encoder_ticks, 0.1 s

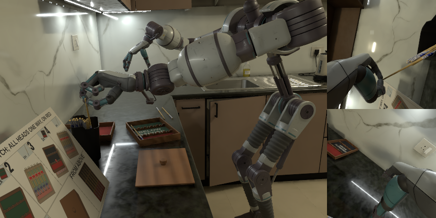R joints 73 65 -40 121 -124 82 -135, 677 -332 1066, 0 0 -100, 100 0 0, 119, tips 21 -14 152, 30 130 154, 6 130 155. L joints 121 66 -118 93 -30 -34 84, 918 509 1080, 77 45 -45, -63 52 -57, 0, tips 24 -49 133, 28 -67 135, 8 -55 81. Torso joints 472. Base. Camera 814 1361 1284, -16 -95 -28, -98 18 -4
2884,2791,1595,3423,635,2983,507,119,21,-14,152,30,130,154,6,130,155,3428,2800,709,3111,1705,1657,3007,0,24,-49,133,28,-67,135,8,-55,81,472,0,0,2048

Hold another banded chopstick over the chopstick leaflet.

2884,2791,1594,3422,636,2983,506,119,21,-14,152,30,130,154,6,130,155,3512,2813,662,3102,1814,1700,2936,0,25,-52,131,29,-64,134,8,-55,81,471,0,0,2048
